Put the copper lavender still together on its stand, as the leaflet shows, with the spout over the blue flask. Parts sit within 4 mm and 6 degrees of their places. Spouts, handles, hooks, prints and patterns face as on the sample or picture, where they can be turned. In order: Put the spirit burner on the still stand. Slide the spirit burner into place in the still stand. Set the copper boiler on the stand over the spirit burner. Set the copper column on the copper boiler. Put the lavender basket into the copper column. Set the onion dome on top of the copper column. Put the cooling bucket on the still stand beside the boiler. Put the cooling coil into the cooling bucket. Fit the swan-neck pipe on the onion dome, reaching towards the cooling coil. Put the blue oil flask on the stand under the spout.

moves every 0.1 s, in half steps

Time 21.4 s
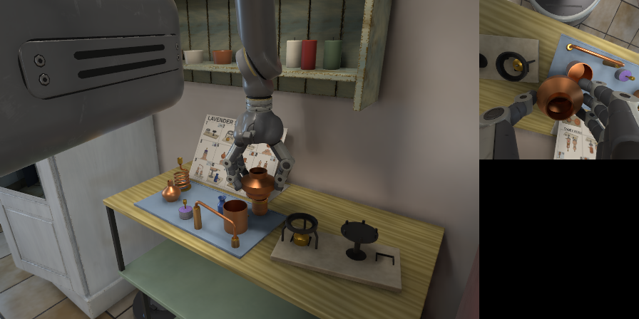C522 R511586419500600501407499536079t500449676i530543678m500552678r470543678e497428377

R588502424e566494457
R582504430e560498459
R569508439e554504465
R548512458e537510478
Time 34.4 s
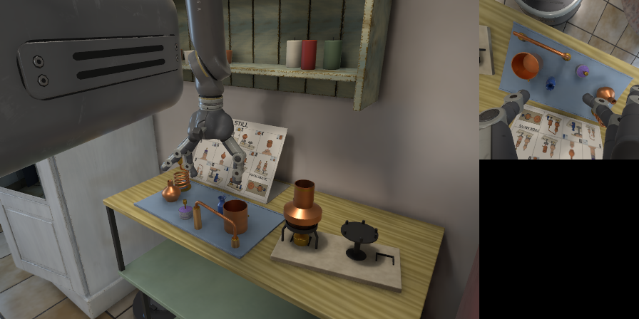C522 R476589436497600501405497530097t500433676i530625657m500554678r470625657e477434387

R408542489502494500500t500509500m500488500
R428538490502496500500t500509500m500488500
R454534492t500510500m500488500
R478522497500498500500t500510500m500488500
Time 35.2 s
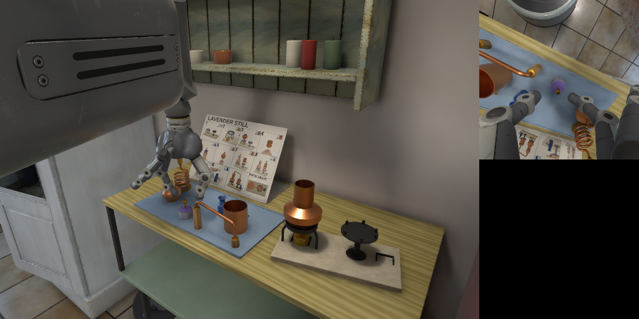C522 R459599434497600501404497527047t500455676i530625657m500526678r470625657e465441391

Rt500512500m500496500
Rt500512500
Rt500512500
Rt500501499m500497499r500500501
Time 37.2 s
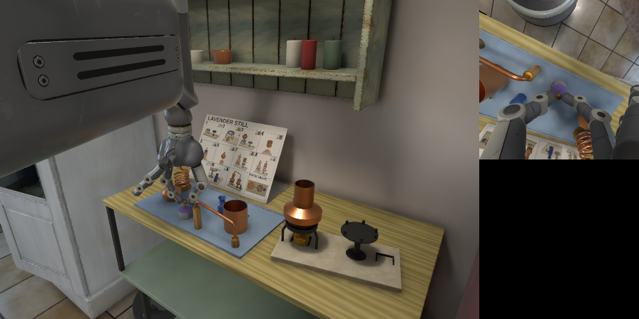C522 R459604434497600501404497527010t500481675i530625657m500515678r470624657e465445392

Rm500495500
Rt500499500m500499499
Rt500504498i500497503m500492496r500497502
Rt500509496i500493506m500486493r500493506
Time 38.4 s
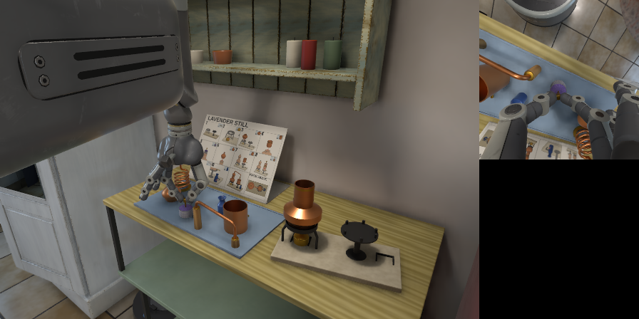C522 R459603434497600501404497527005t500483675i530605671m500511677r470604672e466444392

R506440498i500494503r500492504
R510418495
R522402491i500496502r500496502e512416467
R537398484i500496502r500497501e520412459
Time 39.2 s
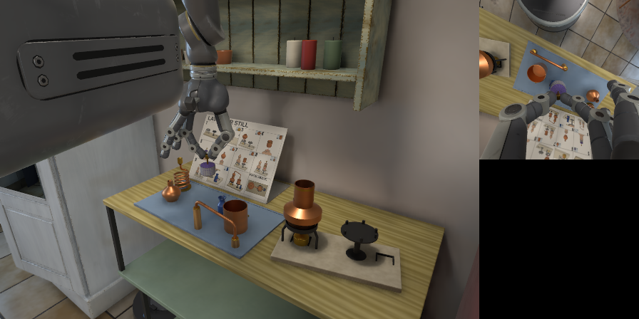C522 R477568426497600502404497526005t500483675i530596676m500511677r470594676e477413376

R603472453
R605480453
R605482453
R605482453500500498500
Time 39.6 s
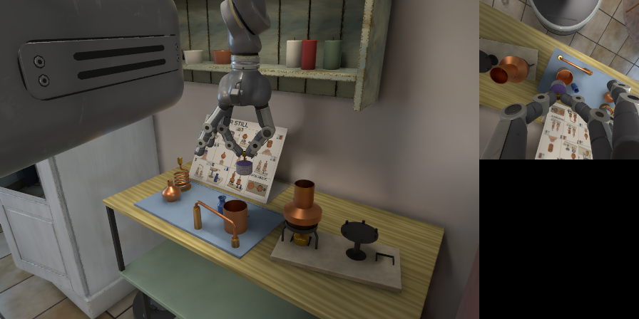C522 R502563414497600501404497526005t500483675i530596676m500511677r470594676e492408367

R605482453
R603482453e548490458
R596486455
R584490460
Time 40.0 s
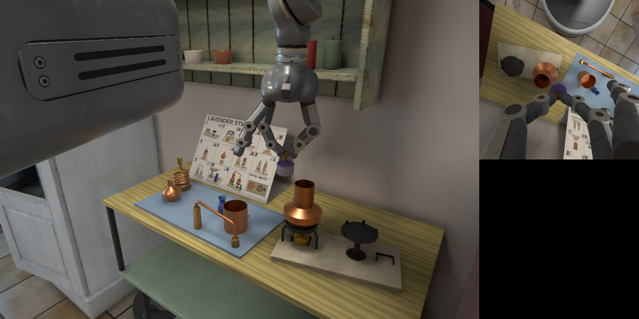C522 R522559405497600502404497526005t500483675i530596676m500511677r470594676e504406357

R561502473
R539512484
R516512493
R504506498
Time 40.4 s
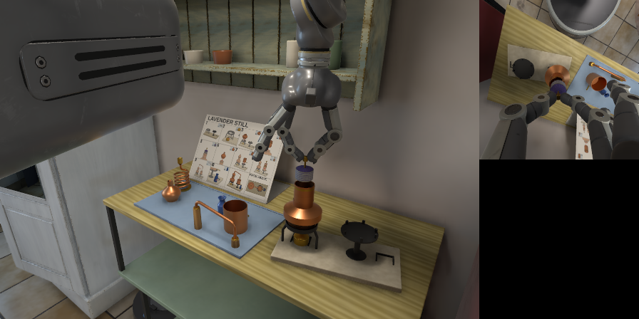C522 R532561401497600501404497526005t500483675i530596676m500511677r470594676e510408354

hold
R500498500
hold
hold
R498504500498500498500
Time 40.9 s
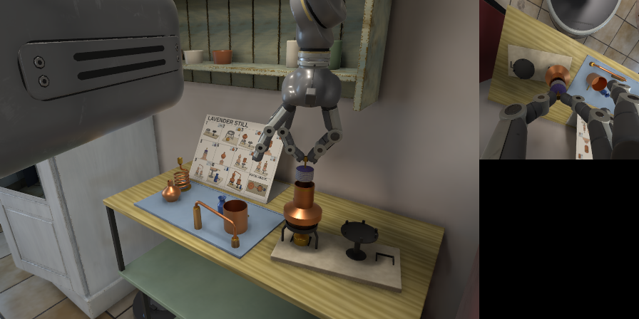C522 R532561401498600501404498527005t500483675i530596676m500511677r470594676e510408354

R498508500
R500510500
R502510500
R500512500
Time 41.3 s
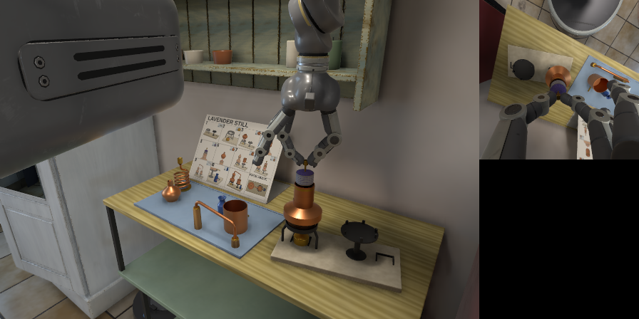C522 R532563401499600501404498526005t500483675i530596676m500511677r470594676e509409356

R498514500
R500510500
hold
R500500498
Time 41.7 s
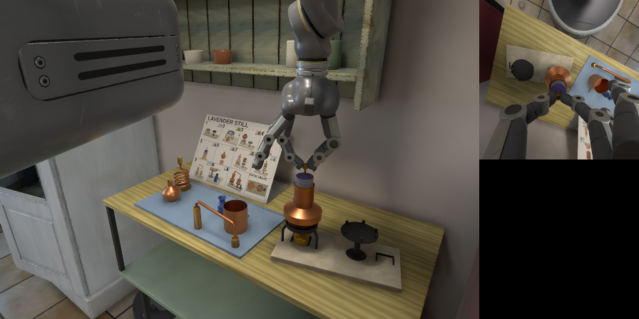C522 R532565401499600500404498526005t500483675i530596676m500511677r470594676e510411357

hold
R500502500
R500514500
R500530500
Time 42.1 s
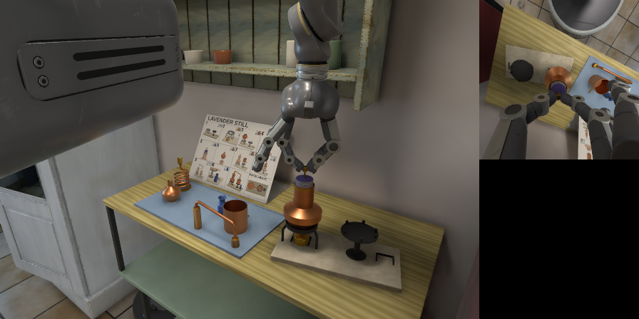C522 R532567401499600500404498527005t500483675i530596676m500511677r470594676e510411357

R500536500
R500530500
R500516500
R500506500
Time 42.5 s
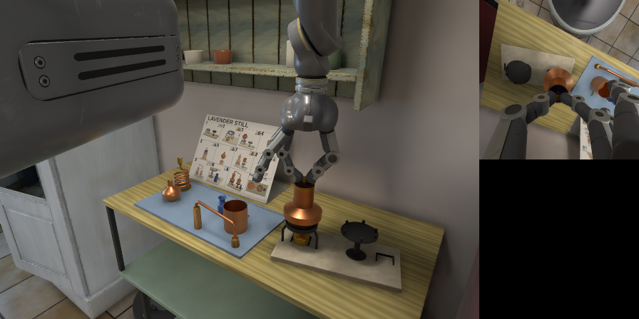C522 R532573401499600500404498526005t500483675i530596676m500511677r470594676e512416360

hold
hold
R498494500t500508497i500499500m500489496
R498488500t500503499m500496499
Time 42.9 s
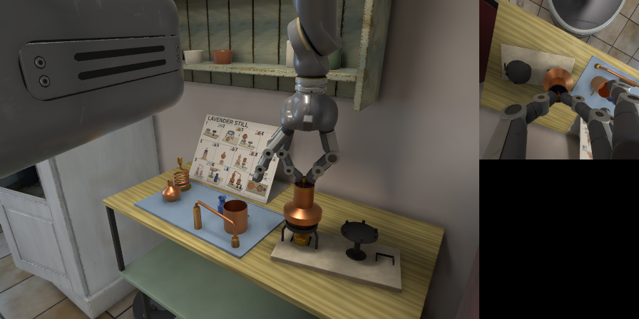C522 R531572401499600501404498526005t500483675i530595676m500512677r470594676e512416360

R498472502t500499500i500501500m500501500
R492462506t500498500i500501500m500502499
R461468524t500498500
R430482546t500500499m500499500
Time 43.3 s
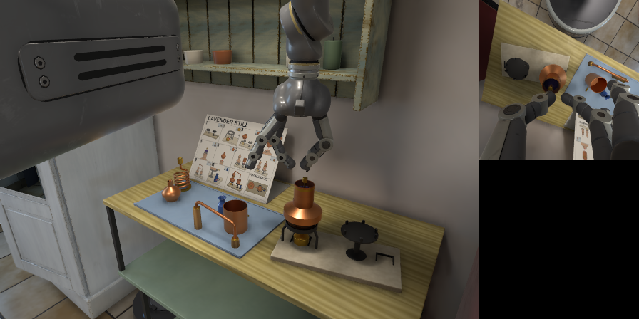C522 R526566405498600501404498526009t500481675i530596676m500514677r470594676e508411359

R409506561t500492500i500513493m500509501r500514493
R402524567498500498500t500483501i500520488m500518501r500520489
R398534567t500476501i500520487m500525501r500520488
R399536565t500476501i500513491m500525501r500517488
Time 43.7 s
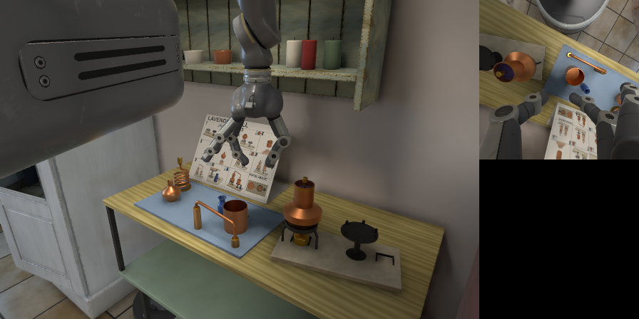C522 R504571419499600500404500527046t500464676i530616664m500533678r470614665e495415371

R401536565i500510492m500517500r500512491e431536555
R401534565i500507494
R401534565r500504497
R401534565
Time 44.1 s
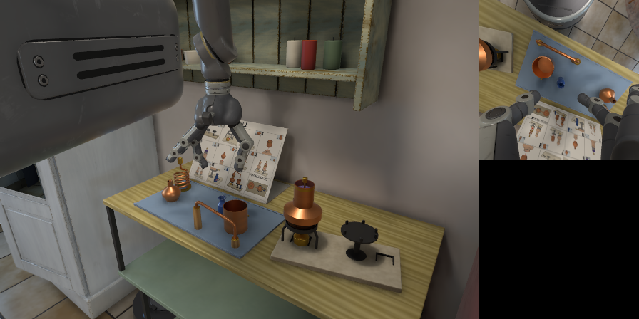C522 R482579434500600499404500527071t500452676i530624658m500546678r470625657e480424382

R403534565
R401536565
R401538565r500501499
R403538563
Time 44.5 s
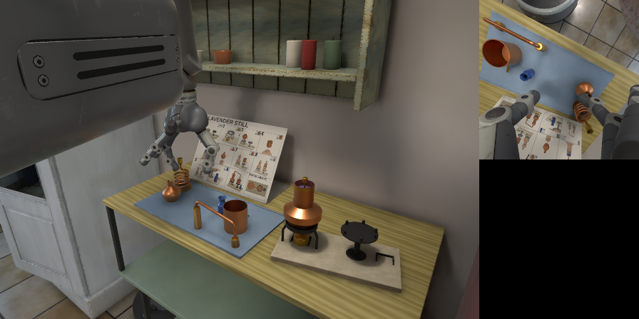C522 R460587448500600499404500527071t500452676i530624657m500546678r470623658e465436390

R413538558
R423536550r500502498
R444532537
R465526522
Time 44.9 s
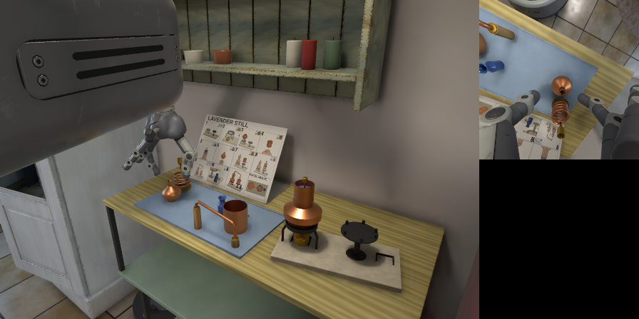C522 R446594457500600499404500527071t500452676i530624657m500546678r470623659e454450394

R486516509
R498504502502500500500
hold
hold
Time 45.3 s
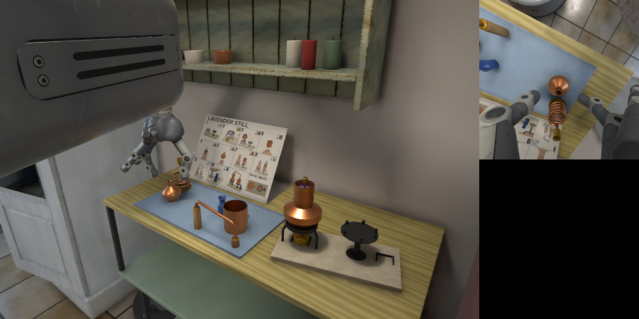C522 R444596458500600500404500527071t500452676i530624657m500546678r470623659e453453394

R502520500
R502542502
R502558500
R500556500
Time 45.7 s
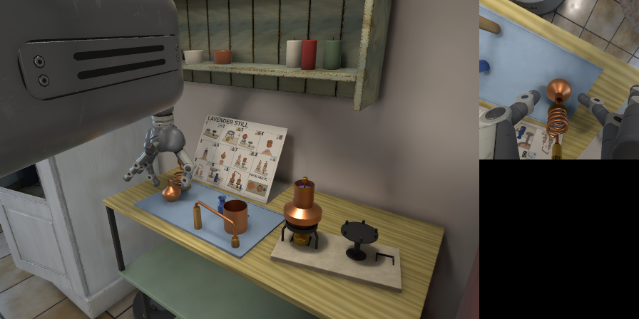C522 R444606459500600500404500527071t500452676i530624657m500546678r470623659e453460395

R500544498
R500528500
R500514500
hold
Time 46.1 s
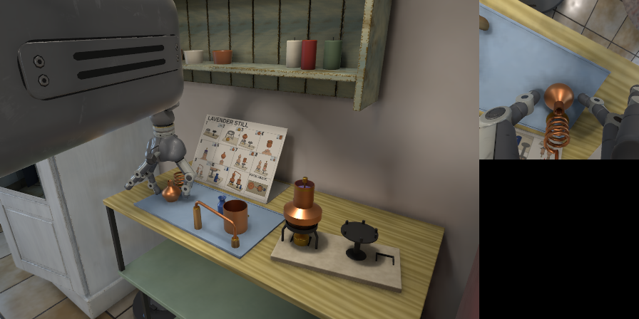C522 R444611459500600500404500527071t500452676i530624657m500546678r470623659e453467395

hold
Rt500504500m500496500r500502498
Rt500512500m500488500
Rt500512500m500488500
Rt500502500m500498500
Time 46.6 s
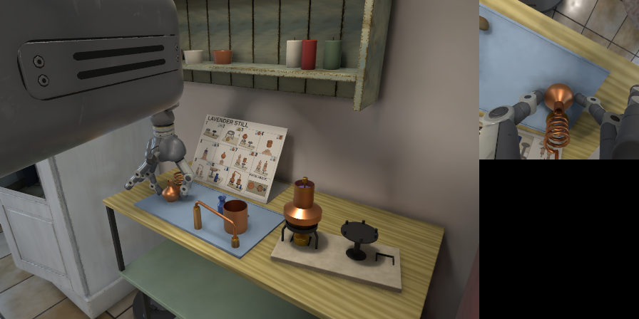C522 R444611459500600500404500527055t500459676i530624657m500538678r470622660e453466395

Rt500505498i500497502m500492498r500501499
Rt500510497i500494505m500484496r500497502
Rt500513497i500493506m500480495r500493505
Ri500492506r500492506
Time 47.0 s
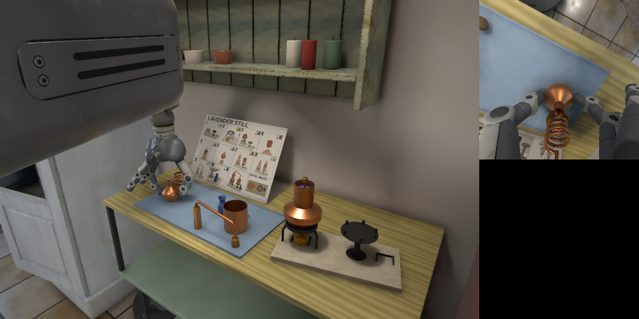C522 R444611459500600500404500527052t500461675i530619661m500536678r470615665e453467395

Rt500513497i500492506m500480495r500495503
Ri500492506r500498501
Ri500492505
R502496500i500492505r500503498
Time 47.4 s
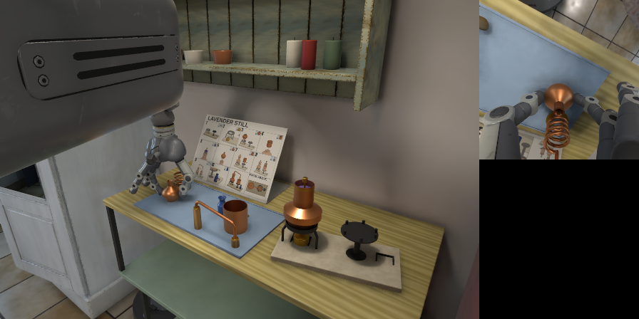C522 R444611459500600500404500527051t500461675i530610669m500536678r470604673e453467395

R508480494i500492505
R519462487i500492505e502452498
R541448472e522430495
R566442455e543416490
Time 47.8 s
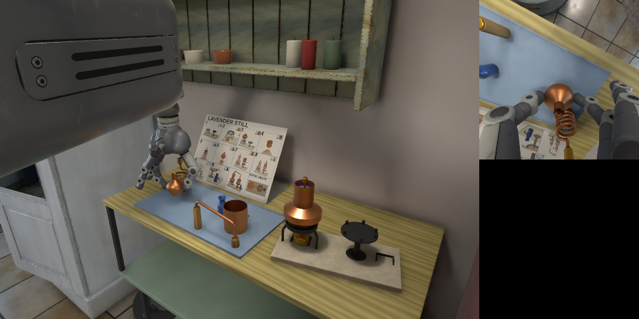C522 R449604455500600500404500527051t500461675i530600674m500536678r470605672e455457395

R587440444
R595442439
R597446435
R597448435
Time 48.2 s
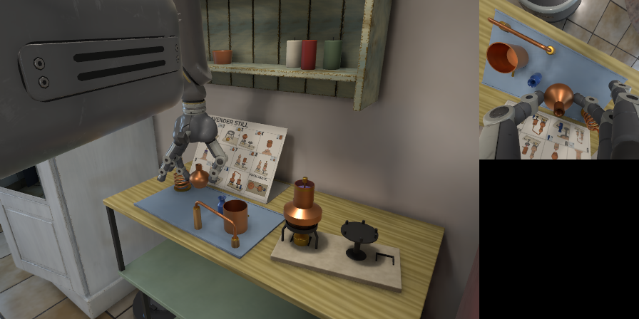C522 R472590441500600501404499526051t500461675i530599675m500536678r470605672e469438390

R597450435
R597450435
R597448437
R597448437
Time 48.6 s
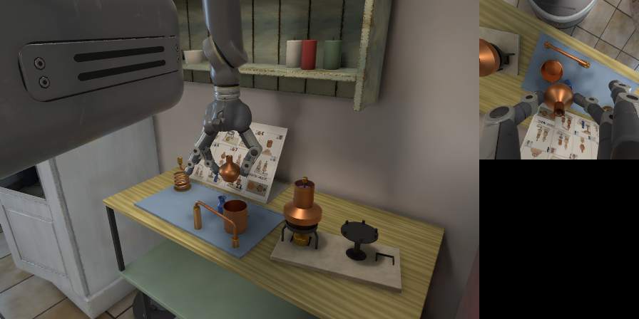C522 R493579426500600501404499526051t500461675i530599675m500536678r470605672e484424381

R599450435
R599450435
R597450437
R595452437
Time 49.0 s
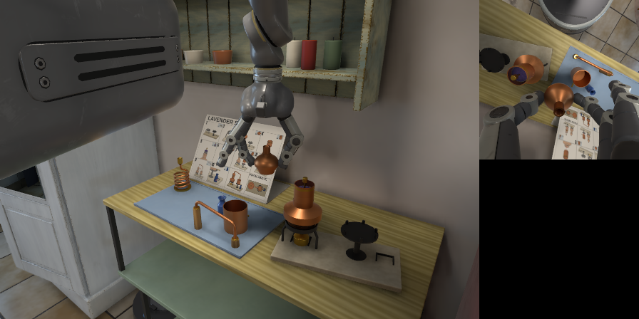C522 R515568412500600501404500526051t500461675i530599675m500536678r470605672e498413368

R591462439e549470442
R583472444e543480452
R562492459e534496470
R537510476500500500500e523508487
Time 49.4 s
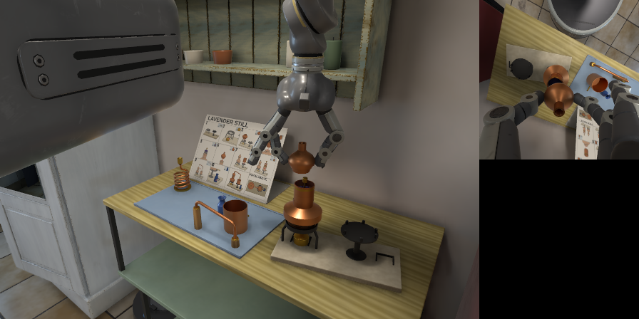C522 R531564401499600501404499526051t500461675i530599675m500536678r470605672e508409357

R516512491e510510499
Re502504502
hold
hold
